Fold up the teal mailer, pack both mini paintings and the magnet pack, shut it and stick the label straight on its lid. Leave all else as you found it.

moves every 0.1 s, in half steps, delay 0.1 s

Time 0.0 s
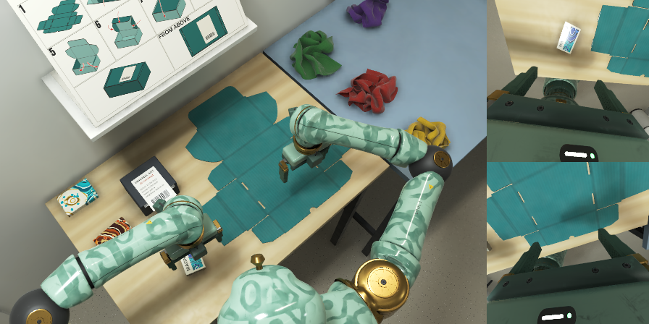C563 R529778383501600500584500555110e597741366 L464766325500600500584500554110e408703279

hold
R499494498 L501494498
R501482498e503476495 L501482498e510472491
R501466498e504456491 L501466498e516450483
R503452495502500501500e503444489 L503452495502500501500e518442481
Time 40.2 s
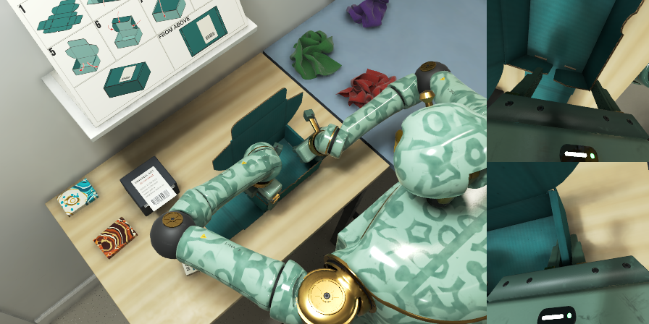C563 R530812416465586538575501567013e611746429 L500799375494600506571508430092e459720321

R500502508507502504487
R498498509
R498500507 L499502502
R497500505507500504500
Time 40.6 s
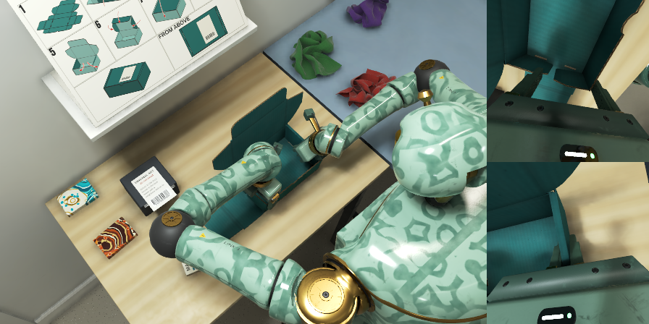C563 R531811416465586538575501566009e611745430 L500799375494600506571508430092e459720321

R499504504
R499512504
R499522504507500502509
R499528504507500504500
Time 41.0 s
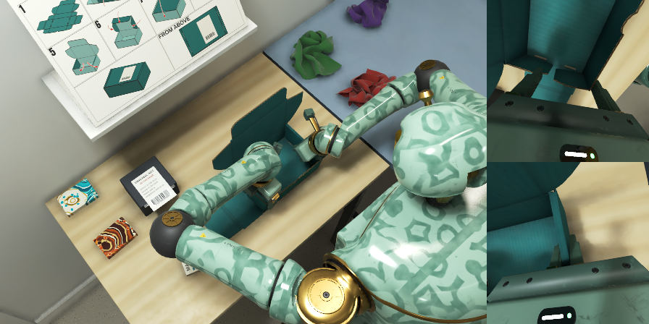C563 R530811416465586538575500566009e611745430 L500799375494600506571508430093e459720321

R499532504
R501534504
R501534504
R501534504
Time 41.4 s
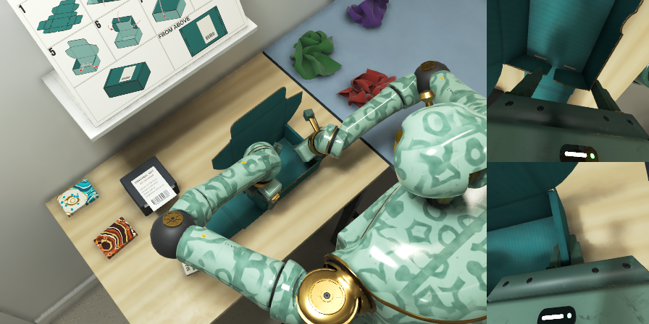C563 R530812416466586539575500566009e611746430 L500799375494600505571508430093e459720321

R501534504505500505510
R501532504505500505503
hold
R500530506
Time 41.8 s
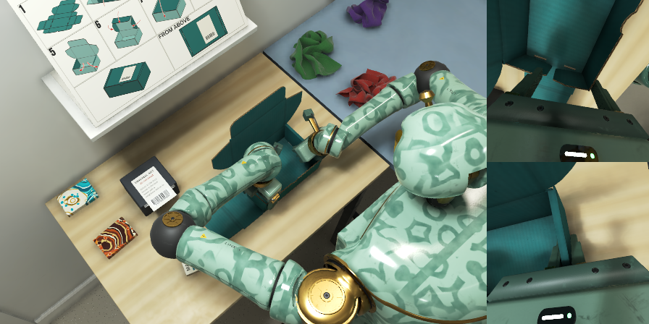C563 R530812416466586537575501566012e611746430 L500799375494600506571508430093e459720321

hold
hold
hold
hold
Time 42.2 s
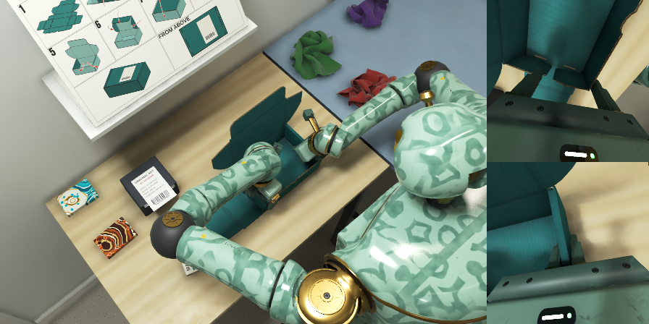C563 R530812416466586537575501566012e611746430 L500799375494600505571508430093e459720321

hold
hold
hold
hold
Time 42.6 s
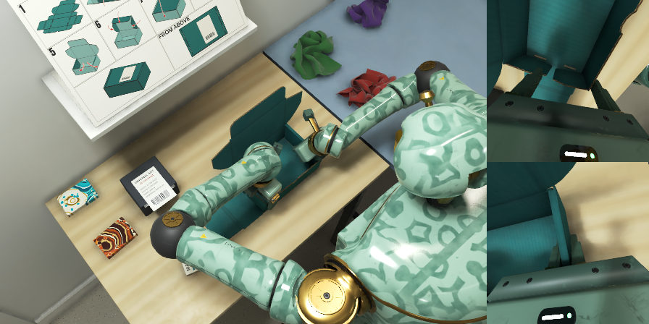C563 R530812416466586537575501566012e611746430 L500799375495600505571508430093e459720321

hold
R500520506510502506497 L499490498499500498517
R502512506 L495480491
R499510504 L469472479498504501484
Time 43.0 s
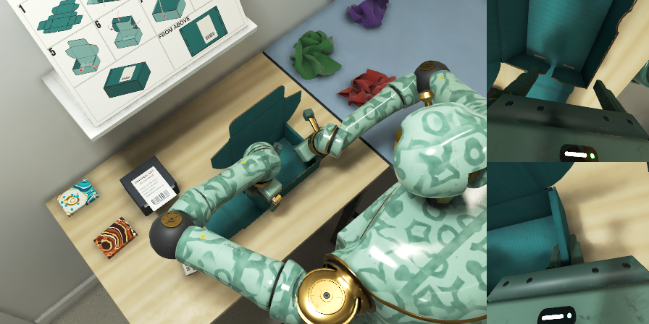C563 R530812416466586538575501566010e611746430 L500797374495600505571507430110e458719319

L445470465496508501460
R499512504507500504500 L427488460496510499463
L416512459495512497460
L414528459495512497465
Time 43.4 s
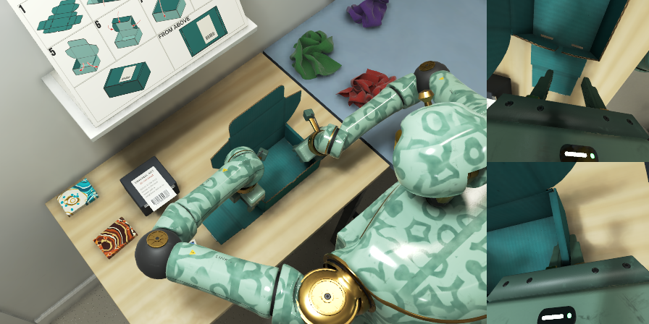C563 R530811416465585539575500566010e611746430 L485794366496600503566505425029e452716306

L412532458496514499471
L407536457494514500500
L407544457494514500500
L426558466496514499500
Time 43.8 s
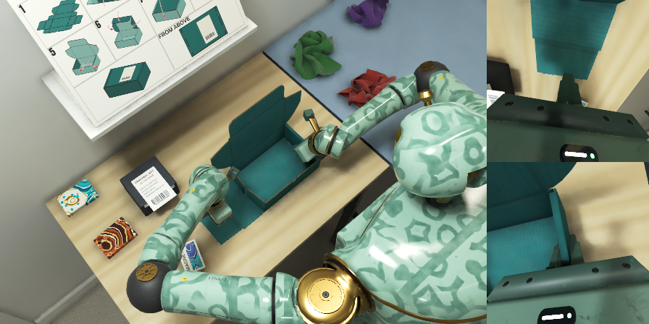C563 R530811416465585539575500566010e611746430 L466802357498600500558501419000e450720293

L451568478496510501500
L475556492498506501500
L496536501
L514518513
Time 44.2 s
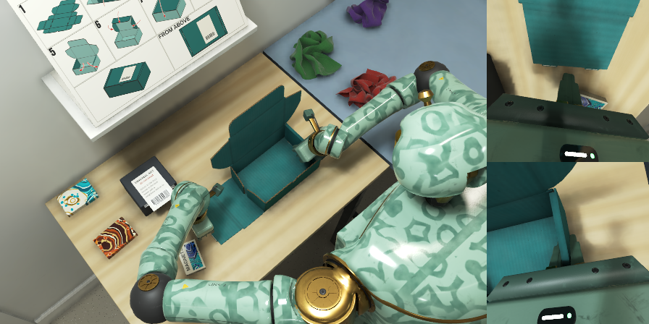C563 R530811416465585539575500566010e611746430 L459814354498600498554499416000e451725292

L524506520
L522506521500500500500
L514506513
hold
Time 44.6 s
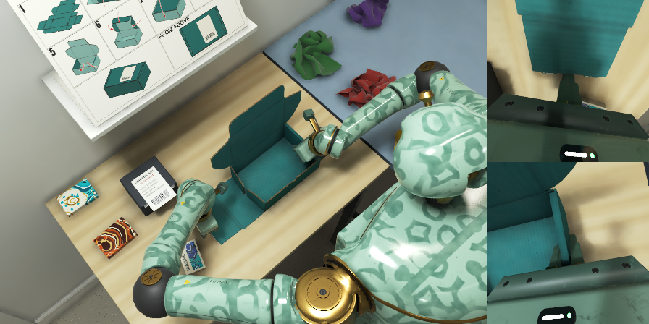C563 R530811416465585539575500566010e611746430 L461814356496600497554500416000e452726294

hold
L506502509525502514500
L506498509547498527500
R501514502 L512494505536470519500
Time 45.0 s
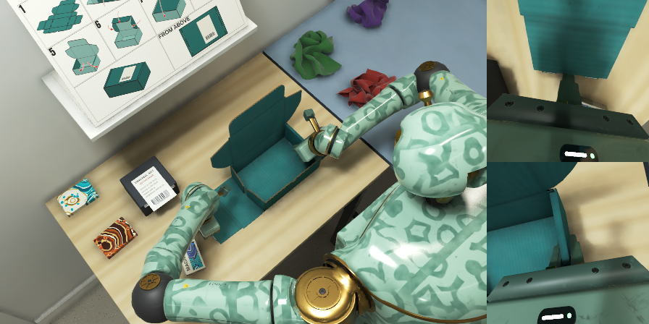C563 R530811416465585539575500566010e611746430 L461813356485598513553519418000e451727287

L513492503518444503500
L514480506511450493500
L517468510513470486500
L521462515516480481500
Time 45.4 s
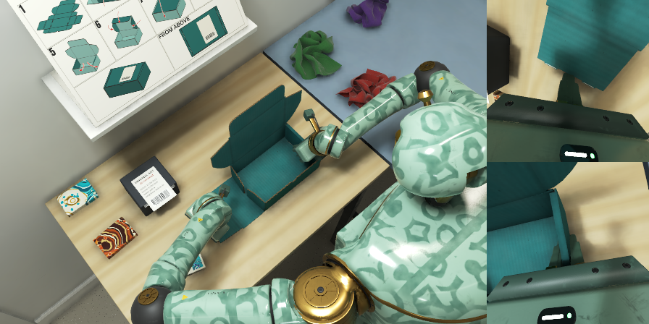C563 R530811416465585539575500566010e611746430 L462810356481597517576526441000e451727284

L526462518514480475500
L534468524510484468500
L538474531505486459500e496482509
L532484543499482444500e498492523
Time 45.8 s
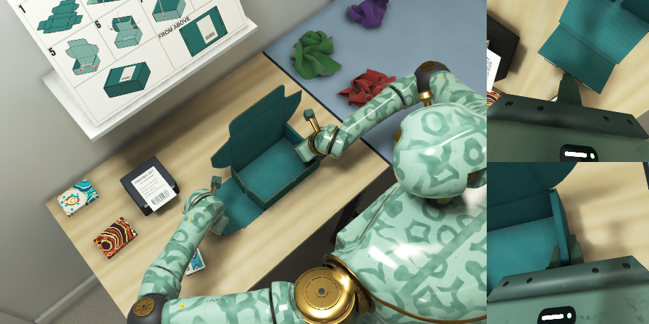C563 R530811416465585540575500566010e611746430 L466802359499597522587512453000e451723282

L525496553497478435500
L520514544505472443500
L519534526509466458500
L517544510503464472500
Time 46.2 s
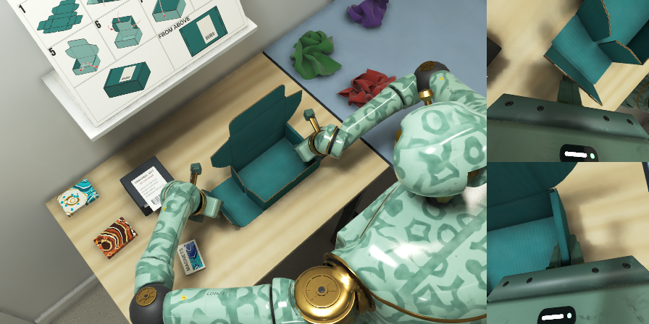C563 R531811417466585540575500566010e611746429 L471804367530592526592479467000e451726286

R501500502500500500500 L501500504500500500510
L501504502500498500505
L502502501500500500500
hold
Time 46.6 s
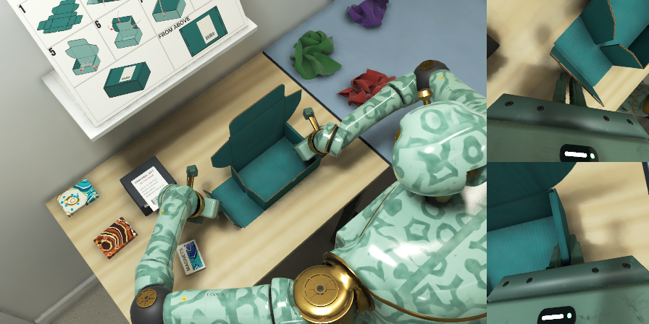C563 R531811417466586539575500566010e611746430 L470804367531591527593478469000e452727285

hold
R499506498 L505500505505496488500
R499510498 L507498511510490476500
R499512496 L509502512508486477500
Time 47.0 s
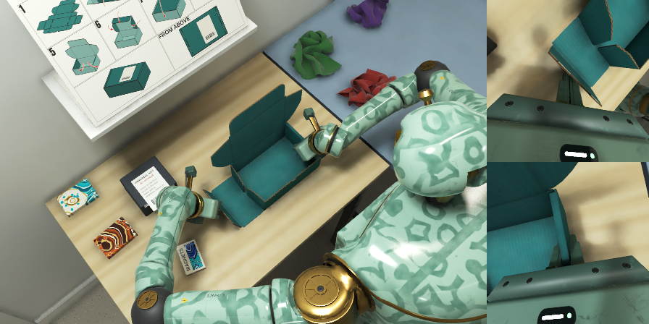C563 R531811417466585539575500566010e611746430 L471804368538587531591471471000e452728284

L513510509502484485500
L512524505492480494500
L511532501482476501500
L513514503478472502500
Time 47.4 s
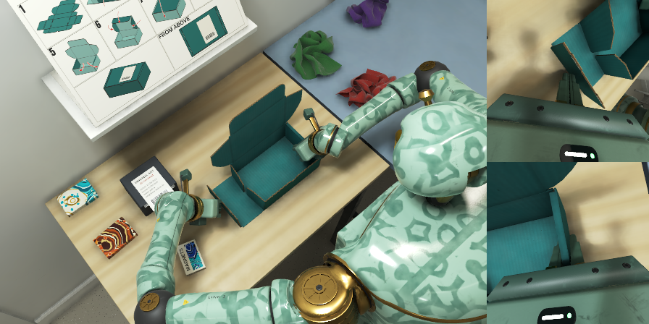C563 R531811417466586539575500566010e611746429 L473808369538587532592464487000e452730285

L519486507476468502500
L524466512476464502500
L529458515476460502515
L529460517483454505500
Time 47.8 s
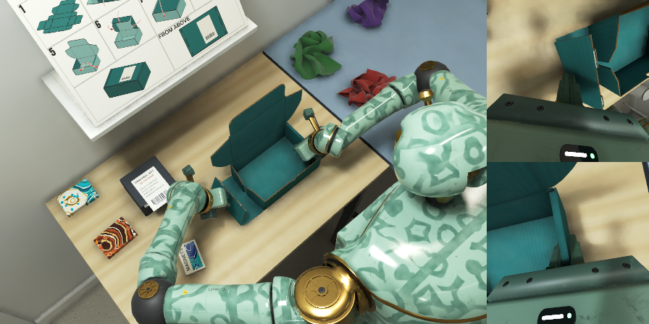C563 R531811417466586539575500566010e611746429 L477803371529592526592466517004e451725290

L528466519493450506530
L527470522506450500500
L526476526517454495512e497492488
L524484529525460491500
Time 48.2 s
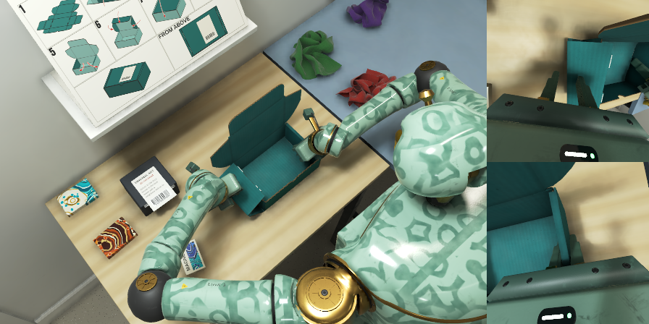C563 R531811417466586538575500566010e611746430 L482797374519592534582466545045e451722291

L524492529528466488503
L525494530528474488500
L527492530525482491500
L520494519515490494500
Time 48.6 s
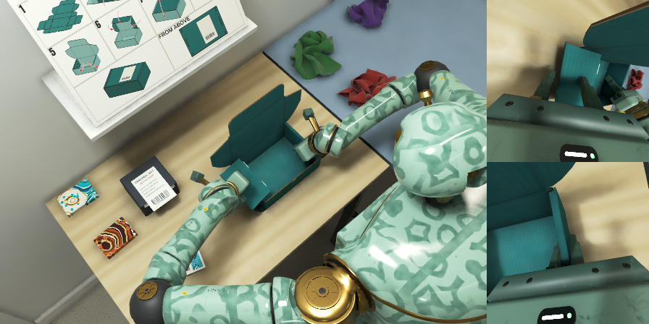C563 R531811417467586538575500566010e611746430 L488794382515581557567449555049e451727288

hold
hold
hold
L514502513503498503496
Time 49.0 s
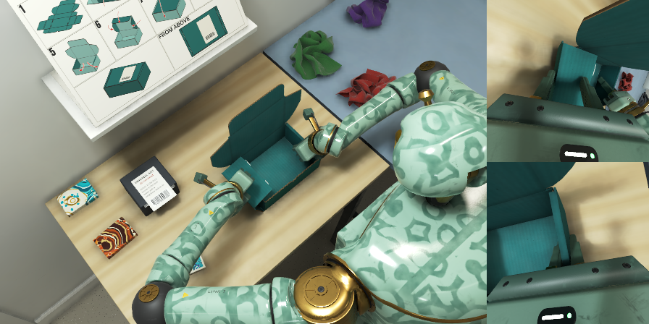C563 R531811417467586538575500566010e611746430 L488794382515579559565447554049e452728287

L525502524504496505488
L527504524499496511500
L519508516492496517496
L511510509487498522500
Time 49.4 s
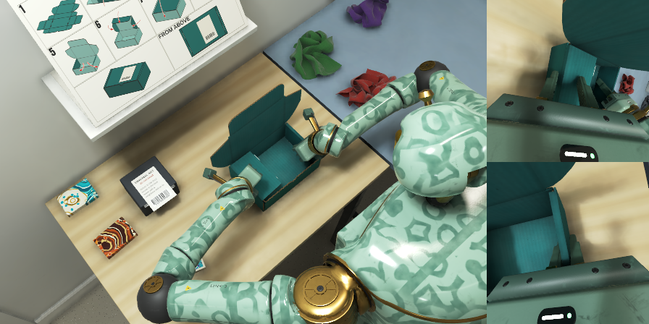C563 R531811417467586539575500566010e611746430 L493795386506581559567453557034e453731294

L508512508485500523500
L508520508484500525500
L506528509483500528507
L508536512483500529500
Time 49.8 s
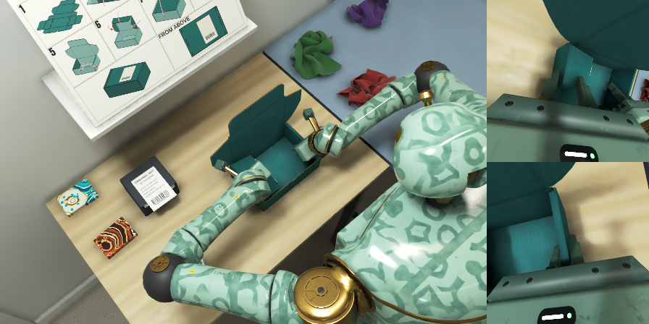C563 R531811417466586538575500566010e611746430 L494797387489587548574475562041e456732306

L502540514485498529494e529512569
L498538507486500525500
L497538505488500516484
L494536502490500509500
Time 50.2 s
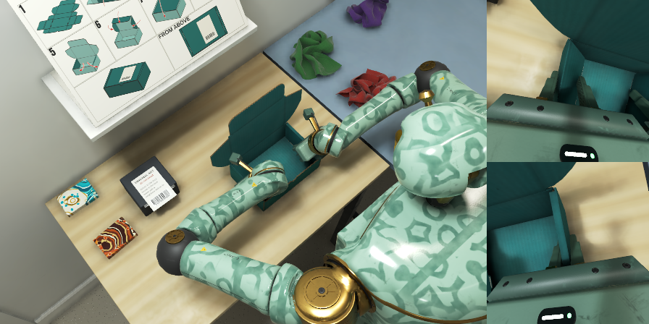C563 R531811417467586539575500566010e611746430 L492804388471588538576497565027e461734317

L498532499495502504490
L495524495502502506490
L496514495504500507490
L496504495506498507491
